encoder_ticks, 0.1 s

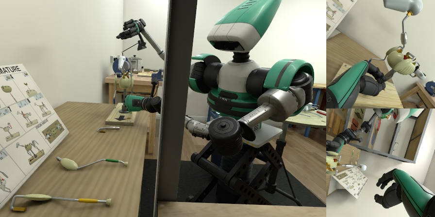R joints 119 105 -63 95 146 -78 -109, 398 -459 1250, 91 13 -39, -9 99 12, 21, tips 15 29 124, 24 65 126, 6 65 125, -10 40 66, -21 39 59. L joints 69 -6 -84 86 12 -20 129, 368 -383 954, -37 -91 -17, -93 38 -1, 1, tips 15 -38 124, 23 -54 126, 6 -54 126, -10 -43 56, -22 -41 51. Torso joints 190. Base. Camera 818 538 1190, -56 -79 -26, -83 56 7
3397,3248,1332,3131,3707,1159,813,21,15,29,124,24,65,126,6,65,125,-10,40,66,-21,39,59,2838,1985,1091,3032,2189,1826,3520,1,15,-38,124,23,-54,126,6,-54,126,-10,-43,56,-22,-41,51,190,0,0,2048

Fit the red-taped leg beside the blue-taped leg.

3397,3248,1332,3130,3707,1159,813,22,15,29,124,24,66,126,6,66,125,-10,40,66,-22,39,60,2837,1986,1091,3035,2189,1824,3520,0,16,-51,119,22,-47,123,5,-47,122,-11,-43,56,-21,-41,52,190,0,0,2048
